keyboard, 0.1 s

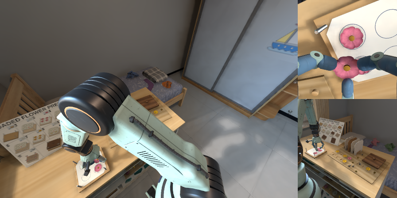R -305 685 188, 1 100 0, -97 1 26, 33, tips 0 -25 132, 21 12 132, -21 12 131. Base. Camera 751, 0 70 72, 100 0 0

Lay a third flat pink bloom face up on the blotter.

> a13 r3 s18 e1 x14
